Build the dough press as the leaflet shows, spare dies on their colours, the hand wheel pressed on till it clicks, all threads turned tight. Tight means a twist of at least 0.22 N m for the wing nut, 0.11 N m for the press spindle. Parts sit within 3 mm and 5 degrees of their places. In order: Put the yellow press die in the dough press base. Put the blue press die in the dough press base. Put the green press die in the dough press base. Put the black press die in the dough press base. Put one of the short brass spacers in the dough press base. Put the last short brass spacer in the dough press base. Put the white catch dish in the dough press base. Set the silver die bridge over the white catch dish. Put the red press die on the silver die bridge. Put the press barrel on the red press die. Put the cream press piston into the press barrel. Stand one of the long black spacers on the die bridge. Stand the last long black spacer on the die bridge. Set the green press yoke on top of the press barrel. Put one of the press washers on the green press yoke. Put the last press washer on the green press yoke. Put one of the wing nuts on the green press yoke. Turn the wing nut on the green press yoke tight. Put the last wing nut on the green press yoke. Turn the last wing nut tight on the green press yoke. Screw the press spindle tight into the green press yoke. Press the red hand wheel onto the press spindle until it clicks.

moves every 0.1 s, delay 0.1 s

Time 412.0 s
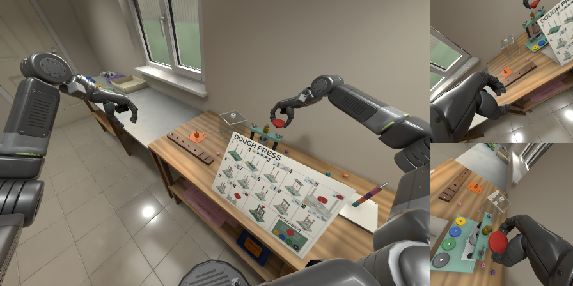C543 R574593388500600500442500581047t515515624i524578625m506578625r490543556l478541551e618556298 L421575358500600500436500423027t515474625i524432625m506432625r490460566l479461559e397571279 E485542

R482498502
R493500500 L500498498
R498499499
hold
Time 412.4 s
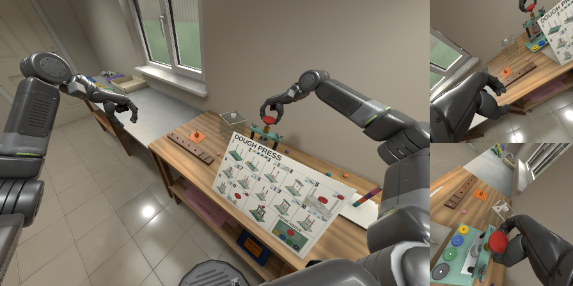C543 R565592390500600500437500577047t515515624i524578625m506578625r490543556l478541551e614555302 L422575358500600500436500423027t515474625i524432625m506432625r490460566l479461559e397571279 E485542

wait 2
R500499498
R500500498500499499500
R500500498
R499501499
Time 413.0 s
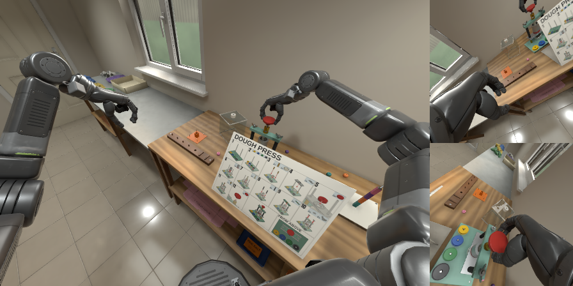C543 R566592390500600500436500577047t515515624i524578625m506578625r490543556l478541551e614555302 L421575358500600500436500423027t515474625i524432625m506432625r490460566l479461559e397571279 E485542

R500502499
R499504498
R499504498
R499504498
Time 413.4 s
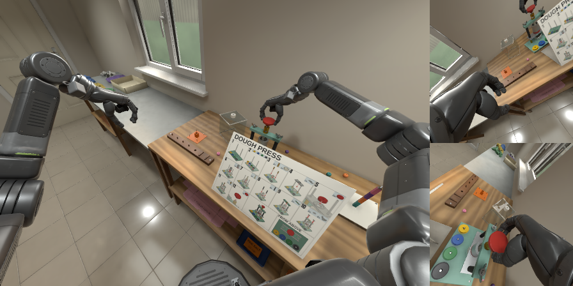C543 R566594390501600500436501577047t515515624i524578625m506578625r490543556l478541551e614556302 L421575358500600500436500423027t515474625i524432625m506432625r490460566l479461559e397571279 E485542

R500504499
R500504499
hold
hold
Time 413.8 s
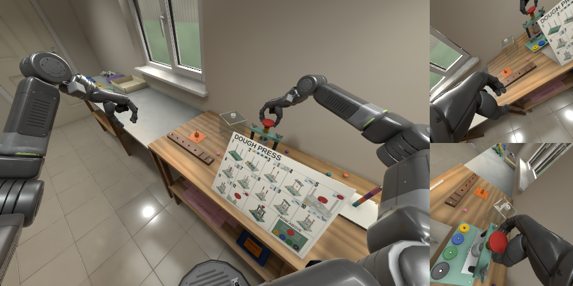C543 R566596390501600500436501577047t515515624i524578625m506578625r490543556l478541551e614557302 L421575358500600500436500423027t515474625i524432625m506432625r490460566l479461559e397571279 E485542

R499498498
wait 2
R499499499t503536490i498481496m500482495
R499500499t505546483i498475494m500477492
R499501498t505547482
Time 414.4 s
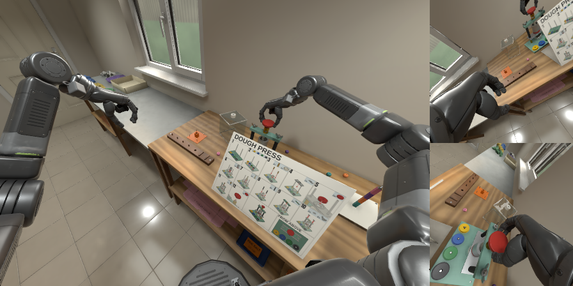C543 R566596390501600500436501577047t515516624i524578625m506578625r490543556l478541551e614557302 L421575358500600500436500423027t515474625i524432625m506432625r490460566l479461559e397571279 E485542

R499503498t505548481i497474493m499475491
R499506498
R499508499
R500510499
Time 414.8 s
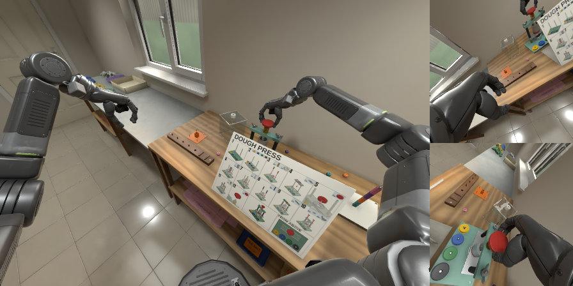C543 R566597390500600500436500577046t514516624i524577625m506577625r490543556l478541551e614557302 L421575358500600500436500423027t515474625i524432625m506432625r490460566l479461559e397571279 E485542

R500513499
R500515499
R501517499
R501519499
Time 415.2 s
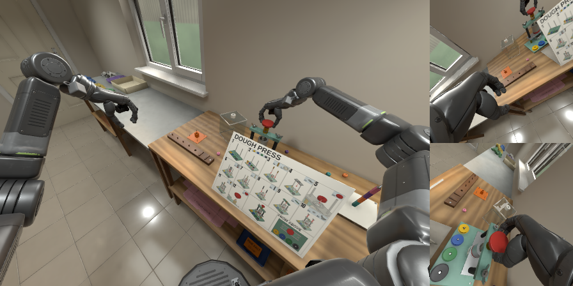C542 R566597391500600501436499577046t513516624i524577625m505577625r490543556l478541551e614557303 L421575359500600500436500423027t515474625i524432625m506432625r490460566l479461559e398571280 E485542

R501521499
R501524499498500499500
R501525499
R501501502500500500500
